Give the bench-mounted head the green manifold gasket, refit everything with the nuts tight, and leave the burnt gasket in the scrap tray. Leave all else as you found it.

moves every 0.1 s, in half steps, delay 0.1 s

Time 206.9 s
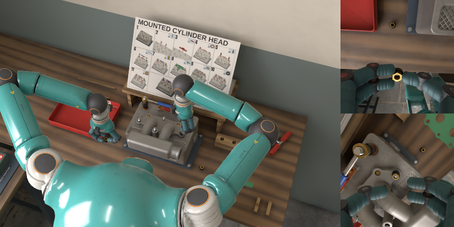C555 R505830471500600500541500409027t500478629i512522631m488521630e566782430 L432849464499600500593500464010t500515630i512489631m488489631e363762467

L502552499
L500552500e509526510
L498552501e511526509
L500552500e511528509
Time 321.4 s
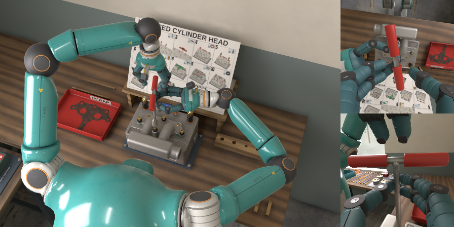C555 R483789468400501500500499600005t500489645i512510646m488510646e581803407 L480769469500600500404500528036t500527646i512474647m488474647e409713444

R498508499 L504530499500510500500
R498514499e496518499 L506556498500518500500
L504556499500514500500
L502538499
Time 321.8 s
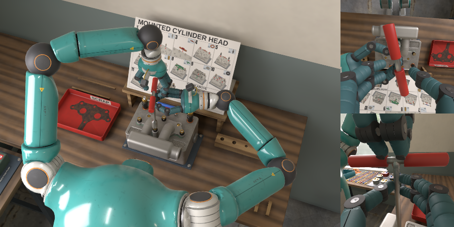C555 R483791467400500500500500600005t500489645i512510646m488510646e581805406 L481778468500600500407500536036t500527646i512474647m488474647e409715447

R499502498 L500524500
R500508500e494516500 L500518500
R500510500e492522500 L500512500
R500508500e494520500 L500508500
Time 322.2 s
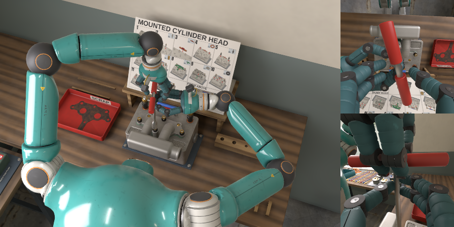C555 R483792467400501500500499600005t500489645i512510646m488510646e580808406 L481782468500600500407500537036t500527646i512474647m488474647e409716448

R500508500e494516500 L500508500
R500508500e493516498 L500508500
R500512500e493518498 L500512500
R500514500e493520498 L500516500
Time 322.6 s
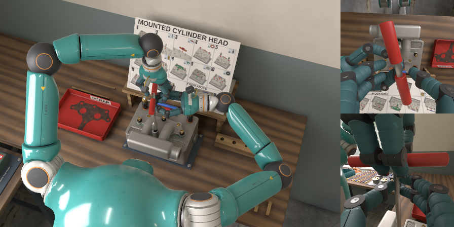C555 R483794467400501500500499600005t500489645i512510646m488510646e579811406 L481784468500600500407500537036t500527646i512474647m488474647e409716448

R500510500 L500512500
hold
R500500500
hold
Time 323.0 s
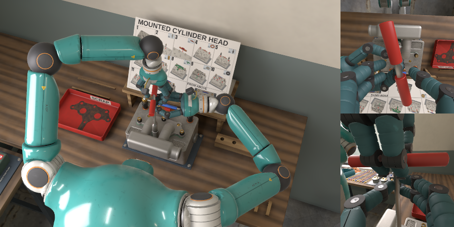C555 R483796467400501500500499600005t500489645i512510646m488510646e578813406 L481785468500600500407500537036t500527646i512474647m488474647e409717449

hold
R498502499t500512495i500492497m500491497
R495502495t500504498i500497499m500497499e496512499
Rt500499500i500501500m500501500 L496498499
Rt500498500i500502500m500502500 L491498498500510500500
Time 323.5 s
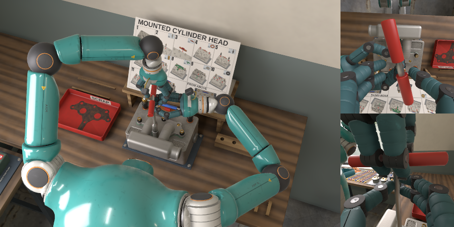C555 R482796467400500500500499600007t500487645i512511646m488511646e578815406 L481785468500600500407500537036t500527646i512474647m488474647e409717449

Rt500497500i500503500m500503500 L495498497500550500500
Rt500496500i500504500m500504500 L501500496500592500500
Rt500494500i500506500m500506500 L503500495500610500500
L503500495500614500500
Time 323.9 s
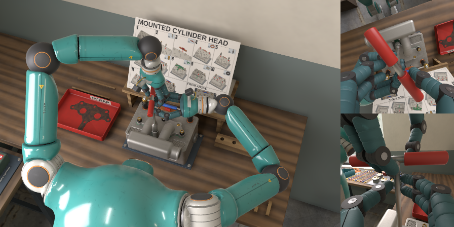C555 R482796467400501500500499600015t500483645i512515646m488515646e578815406 L481785467500600500441500581037t500528646i512474647m488474647e407721453

Rm500504500 L503500495501616502500e498524523
Ri500502501 L501500496501614502500
L500498494500614500500
L498500494498616501500t500499499
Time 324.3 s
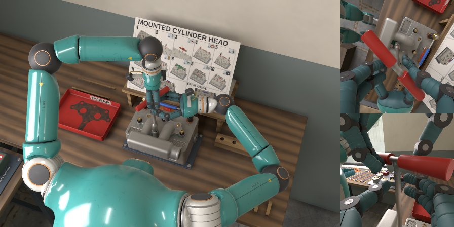C555 R482796467400501500500499600022t500480645i512519647m488519647e578814405 L481785466500600500522500597037t500528646i512473647m488474647e406726458

L496500495500616500500e499524519
L497500497500616500500i500501499
L497500497500616500500
L495500497501616502500
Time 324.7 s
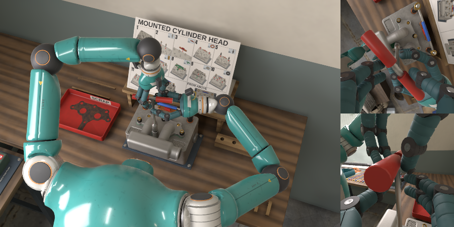C555 R482796467400501500500499600022t500480645i512519647m488519647e578814405 L480785465500600500588500547037t500527645i512473646m488474647e405732463

L493500498501616502500e500522515
L494500500500616500500
L494500502500616500500
L496500501501598502500i500502500
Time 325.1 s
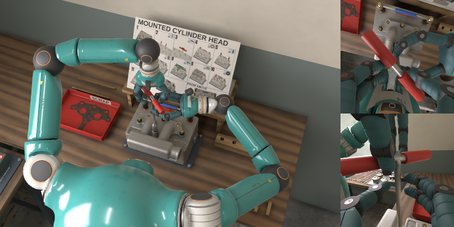C555 R482796467400501500500499600022t500480645i512519647m488519647e578815405 L479785465500600500589500455037t500527645i512473646m488474647e405738466

L500498500500518500500
L504494499500430500500e498476486
L506480498500386500500i500500501
L506466498500380500500
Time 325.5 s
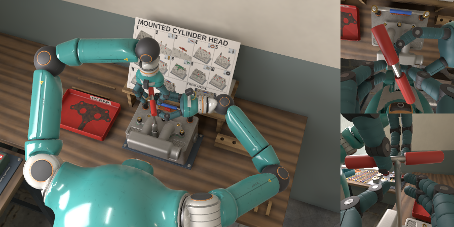C555 R482796467400501500500499600022t500480645i512519647m488519647e578814405 L479783465500600500600500491036t500527645i512475646m488474647e405735465

L506470500499380498500i500499500
L507480502499380498500e501462473
L505490503500380500500
L503496503500378500500
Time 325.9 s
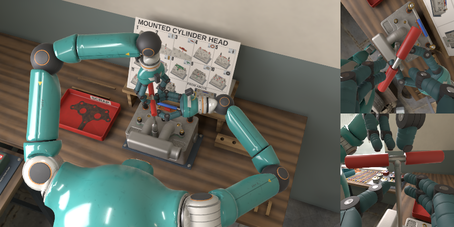C555 R482796467400501500500499600022t500480645i512519647m488519647e578815405 L481778466500600500569500572036t500527645i512474646m488474647e406727459

L504500505500380500500
L502500508500380500500
L500500506500378500500e503470474
L497500505502378499500
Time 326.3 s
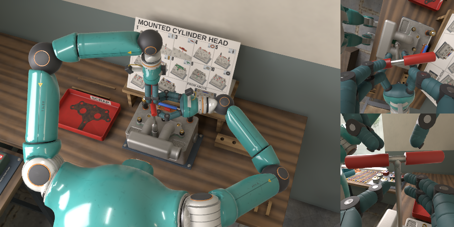C555 R482796467400501500500500600022t500480645i512519647m488519647e577814405 L481779467500600499487501599036t500527645i512474646m488474647e407722454

L497498505502378499500
L497504505500380500500
L497500505500380500500e505472467
L494502502500388500500
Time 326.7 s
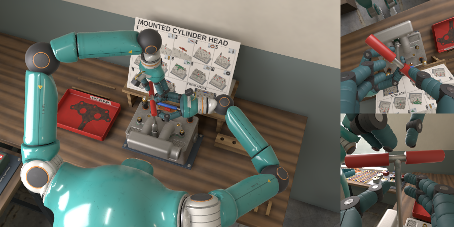C555 R482796467400501500500499600022t500480645i512519647m488519647e577814405 L480778468500600500414500551036t500527645i512474646m488474647e408716448

L496526501500428500500
L499540498501482498500
L502538499500546500500
L504514499500596500500
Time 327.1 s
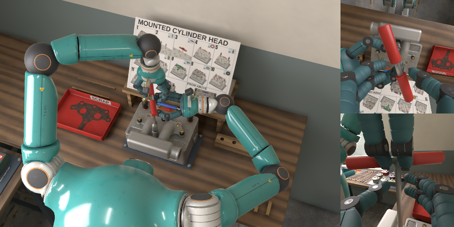C555 R482796467400501500500499600022t500480645i512519647m488519647e578814405 L480785468500600500407500536036t500527645i512474646m488474647e408716448

L505500496500618500500
L503500495500622500500t500500501
L503500495500620500500e497526526
L503500495500620500500
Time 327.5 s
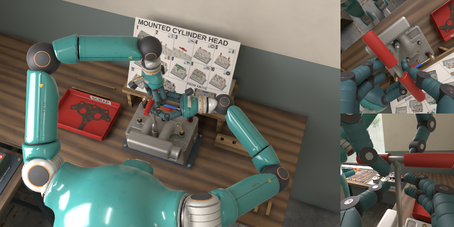C555 R482796467400501500500499600022t500480645i512519647m488519647e578814405 L481785467500600500468500595037t500528646i512473646m488474647e407722455

L500500494501622502500
L498500494501622502500
L498500494498620501500e500526521
L496500495498620501500i500501500
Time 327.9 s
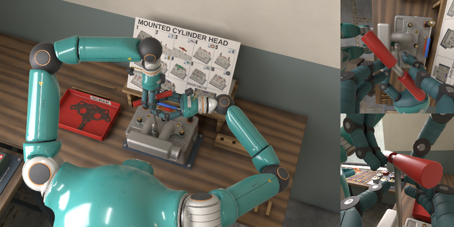C555 R482796467400501500500499600022t500480645i512519647m488519647e578815405 L481785466500600500554500584037t500528646i512473646m488474647e406728460

L495500497500622500500t500499499
L495500497500622500500
L496500499500620500500e496524516
L496500499500622500500
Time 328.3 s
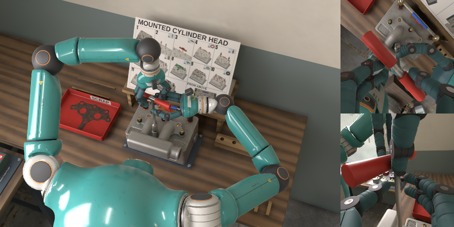C555 R482796467400501500500499600022t500480645i512519647m488519647e578814405 L480785465500600500600500509037t500527645i512473647m488474647e405735464

L494500500501620502500i500502500
L494500502501612502500
L497500503500570500500
L500500500500526500500
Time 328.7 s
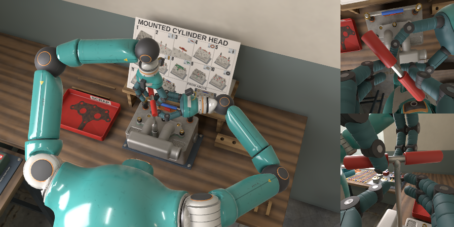C555 R482796467400501500500499600022t500480645i512519647m488519647e578814405 L479785466500600500579500439036t500527645i512474647m488474647e405740467

hold
hold
hold
L502498499500450500500e499482490
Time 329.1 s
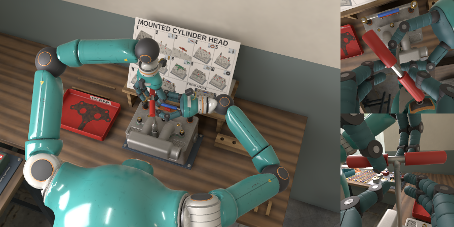C555 R482796467400501500500499600022t500480645i512519647m488519647e578814405 L479785465500600500581500441036t500527645i512474647m488474647e405740467

L504494499500400500500
L506478498499382498500i500500499
L506468498499378498500i500499500
L506470500500378500500e504458472
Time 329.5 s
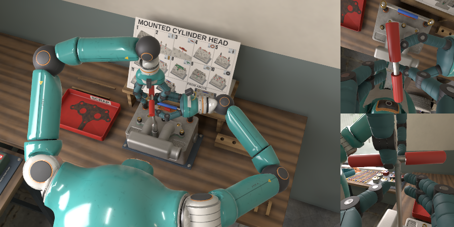C555 R482796467400501500500499600022t500480645i512519647m488519647e578814405 L480781465500600500599500513036t500527645i512475646m488474647e405733463

L507480502500380500500e504458470
L505490503500380500500
L503496503500380500500
L504500505500380500500
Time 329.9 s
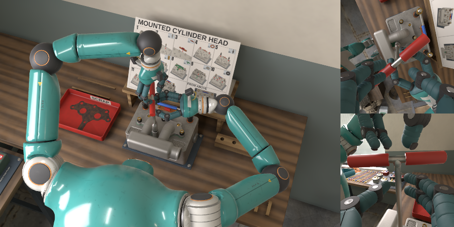C555 R482796467400501500500499600022t500480645i512519647m488519647e578814405 L481778466500600500551500586036t500527645i512474647m488474647e406726458

L502500506502380499500
L500500506502378499500
L499500504500380500500e502470470
L497500505500378500500
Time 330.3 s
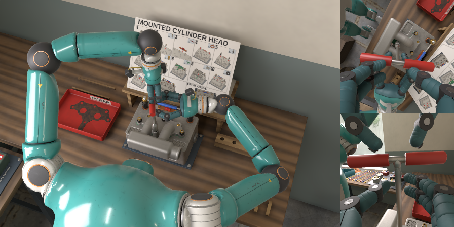C555 R482796467400501500500499600022t500480645i512519647m488519647e578814405 L481778467500600500465500594036t500527645i512474647m488474647e407720452

L497498505500378500500
L495502505499380498500
L495504504500388500500
L496526501500430500500
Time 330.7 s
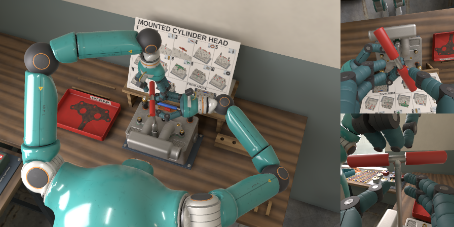C555 R482796467400501500500499600022t500480645i512519647m488519647e578814405 L480779468500600500405500532036t500527645i512474647m488474647e408714446

L500546500502484499500
L502536499500546500500e496514516
L504510499500594500500
L505500496500616500500
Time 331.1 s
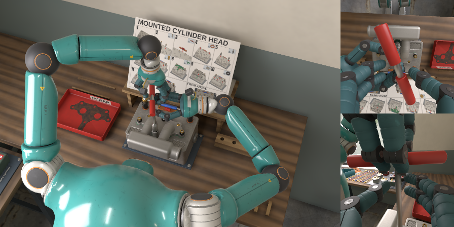C555 R482796467400501500500500600022t500480645i512519647m488519647e578815406 L480785468500600500416500554036t500527645i512474647m488474647e408717449

L505500495500622500500
L503500495500622500500
L501500496500620500500t500500501
L500500494500620500500e498522521
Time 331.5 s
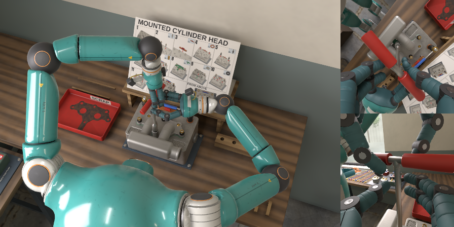C555 R482796467400501500500499600022t500480645i512519647m488519647e578815406 L481785467500600500490500600037t500527645i512473647m488474647e406724456

L500500494501620502500i500501500
L498500494501622502500
L496500495500622500500
L495500497498620501500t500500499
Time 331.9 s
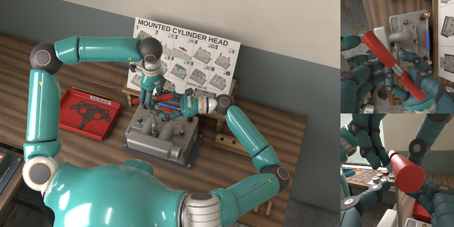C555 R482796467400501500500499600022t500480645i512519647m488519647e578815406 L481785466500600500572500570037t500528646i512473647m488474647e406730461

L495500497500622500500e495526518
L495500497500622500500t500499499i500502499
L493500498501622502500
L494502502501622502500
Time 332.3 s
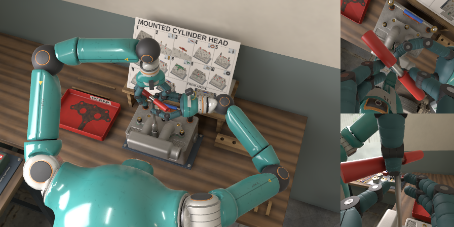C555 R482796467400501500500499600022t500480645i512519647m488519647e578814405 L479785465500600500599500487037t500528645i512474646m488474647e405736465

L497500503500604500500e499522513
L500498500500520500500
L503492497500432500500
L506480498500388500500
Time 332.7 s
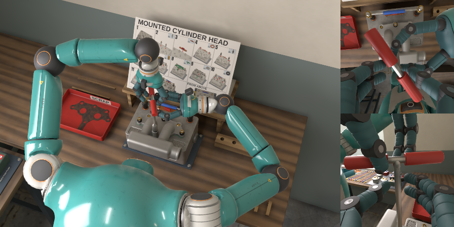C555 R482796467400501500500499600022t500480645i512519647m488519647e578814405 L479784465500600500595500468036t500527645i512475646m488474647e405737466

L506468500500378500500i500499500e504456472
L506470500499378498500e502456470
L504478501499378498500e501462473
L505490503500380500500
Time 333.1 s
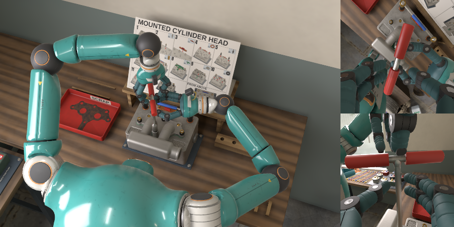C555 R482796467400501500500499600022t500480645i512519647m488519647e578815405 L480778465500600500577500564036t500527645i512474646m488474647e406728460

L504496505500380500500
L504502505500380500500
L502500506500380500500
L500500506500380500500e504468472
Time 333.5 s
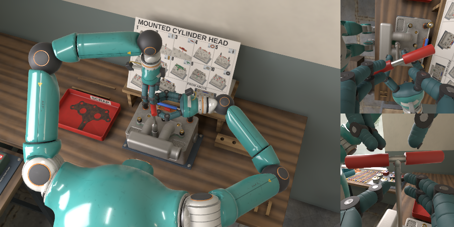C555 R482796467400501500500499600022t500480645i512519647m488519647e578815405 L481778466500600500509500600036t500527645i512474646m488474647e407723455

Re500500500 L500500506500380500500
L497498505502378499500e505468467
L495508505500378500500
L496492501502380499500
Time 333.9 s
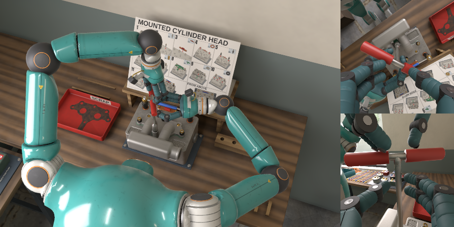C555 R482796467400501500500499600022t500480645i512519647m488519647e578815405 L480778468500600500420500560036t500527645i512474646m488474647e408716449

L494500502500388500500
L497500503500430500500
L501500502500474500500
hold
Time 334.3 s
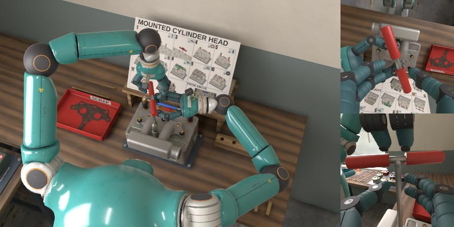C555 R482796467400501500500499600022t500480645i512519647m488519647e578814405 L480778468500600500402500522036t500527645i512474646m488474647e409713445

hold
L498526501
L498548501500508500500
L502536501500550500500
